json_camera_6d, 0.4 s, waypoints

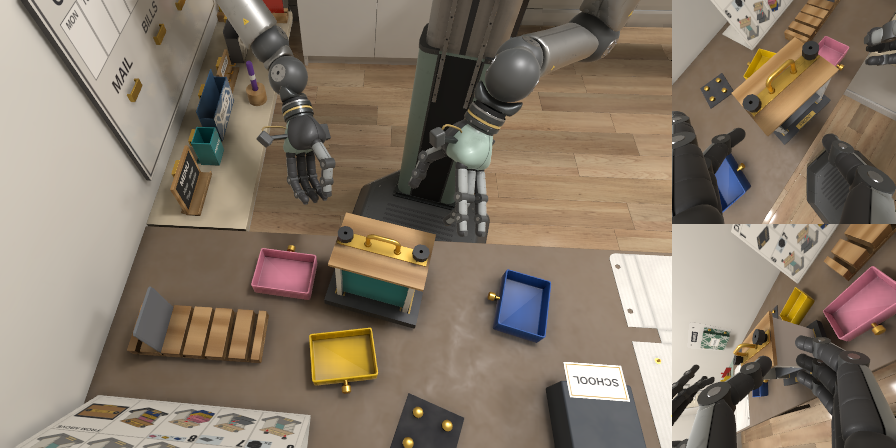R -32 -64 830, 26 96 -3, -55 18 82, 27, tips 0 -23 145, 23 22 146, 0 22 147, -23 21 147. L 173 -46 763, -40 76 51, -43 -65 63, 89, tips 0 54 145, 23 -102 130, 0 -53 147, -23 -102 129. Base. Camera 1661, -3 -51 -86
{"right": {"position": [-0.032, -0.064, 0.830], "rotation": [-0.794, 0.199, -0.574, -0.547, 0.176, 0.818], "gripper": 0.027, "thumb": [0.000, -0.023, 0.145], "index": [0.023, 0.022, 0.146], "middle": [0.000, 0.022, 0.147], "ring": [-0.023, 0.021, 0.147]}, "left": {"position": [0.173, -0.046, 0.763], "rotation": [-0.809, -0.026, -0.588, -0.434, -0.649, 0.625], "gripper": 0.089, "thumb": [0.000, 0.054, 0.145], "index": [0.023, -0.102, 0.130], "middle": [0.000, -0.053, 0.147], "ring": [-0.023, -0.102, 0.129]}, "base": [0.000, 0.000, 0.000]}

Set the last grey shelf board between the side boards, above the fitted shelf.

{"right": {"position": [-0.160, -0.029, 0.778], "rotation": [-0.542, 0.142, -0.828, -0.833, 0.043, 0.552], "gripper": 0.028, "thumb": [0.000, -0.024, 0.145], "index": [0.023, 0.022, 0.146], "middle": [0.000, 0.022, 0.147], "ring": [-0.023, 0.021, 0.147]}, "left": {"position": [0.173, -0.046, 0.763], "rotation": [-0.808, -0.025, -0.588, -0.434, -0.650, 0.624], "gripper": 0.090, "thumb": [0.000, 0.055, 0.145], "index": [0.023, -0.103, 0.128], "middle": [0.000, -0.053, 0.147], "ring": [-0.023, -0.103, 0.129]}, "base": [0.000, 0.000, 0.000]}
